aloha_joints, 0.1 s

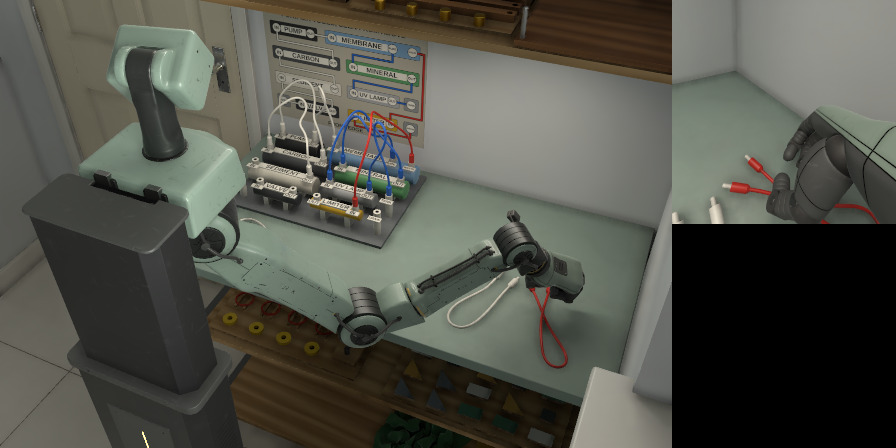R joints 53 35 84 7 -81 24, 561 -532 57, 30 18 -94, 37 -93 -6, 10, tips 23 34 128, 24 75 129, 8 52 88, -13 49 78. Torso joints 557. Base. Camera -666 -654 1249, 67 36 -65, 44 -90 -4
[0.925, 0.612, 1.465, 0.119, -1.413, 0.419, 0.09, 0.023, 0.034, 0.128, 0.024, 0.075, 0.129, 0.008, 0.052, 0.088, -0.013, 0.049, 0.078, 0.557, 0.000, 0.000, 0.000]

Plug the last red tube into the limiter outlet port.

[0.917, 0.607, 1.469, 0.099, -1.409, 0.447, 0.07, 0.022, 0.035, 0.128, 0.023, 0.076, 0.129, 0.008, 0.052, 0.088, -0.013, 0.048, 0.078, 0.557, 0.000, 0.000, 0.000]
